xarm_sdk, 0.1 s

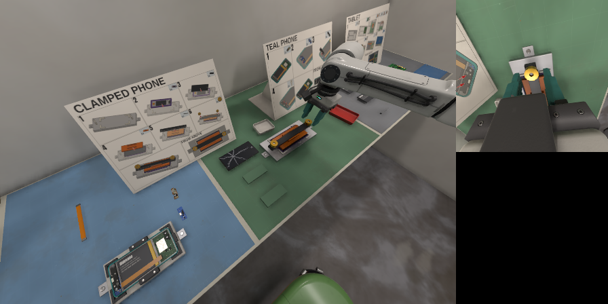R 700 -388 73, 0 -1 -100, -100 1 0, 42. Base. Head -35 55. Camera 501 154 517, 47 -33 -82, -57 -82 0
arm.set_servo_cartesian([699.8, -388.3, 73.0, -180.0, -0.4, -90.8])
arm.set_gripper_position(378)
base.move(0.0, 0.0, 0.0)
head.move(-35.0, 55.1)

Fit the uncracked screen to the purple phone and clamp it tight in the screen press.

arm.set_servo_cartesian([700.1, -356.8, 83.7, -180.0, -0.3, -73.8])
arm.set_gripper_position(432)
base.move(0.0, 0.1, 0.0)
